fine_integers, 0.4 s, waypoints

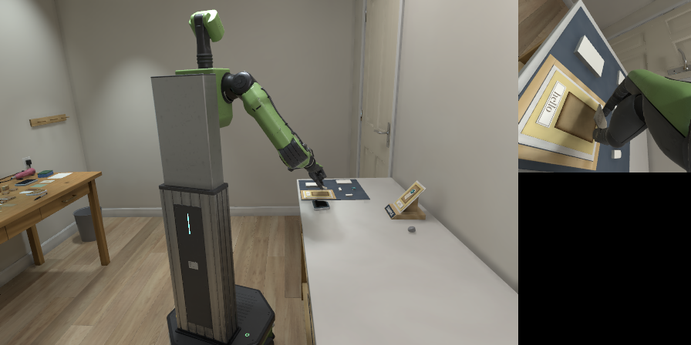R 371 -412 47, 5 -46 -88, 100 9 0, 12, tips 15 27 124, 15 65 125, 6 43 71, -10 41 63. Base. Camera -1149 -761 561, 88 40 -27, 40 -92 -4
37139,-41246,4696,18527,20245,-4545,1188,1518,2729,12428,1529,6488,12523,626,4346,7061,-998,4063,6319,0,0,0

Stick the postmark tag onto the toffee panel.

37034,-40580,3124,19004,20249,-4396,0,1560,3112,12349,1552,6096,12454,616,4333,7079,-1000,4062,6370,2,0,-3
